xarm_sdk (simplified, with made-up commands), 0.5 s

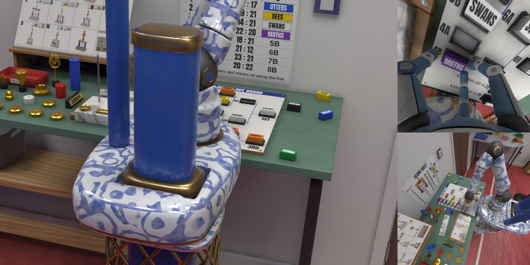R 328 89 37, 3 -2 -100, -1 -100 2, 45, tips 0 -61 147, 13 8 147, -14 9 147. Base. Camera -1262 -358 764, 88 23 -43, 27 -96 4
arm.set_servo_cartesian([327.9, 89.4, 37.4, 179.0, -1.6, -0.7])
arm.set_gripper_position(271)
arm.move_thumb(0.0, -60.7, 146.5)
arm.move_index(12.8, 8.2, 146.9)
arm.move_middle(-13.5, 8.7, 147.0)
base.move(0.0, 0.0, 0.0)

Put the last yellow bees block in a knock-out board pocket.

arm.set_servo_cartesian([334.2, 79.5, 54.7, 178.9, -2.1, -1.1])
arm.set_gripper_position(268)
arm.move_thumb(0.0, -60.8, 146.9)
arm.move_index(12.6, 7.8, 146.8)
arm.move_middle(-13.4, 8.5, 147.0)
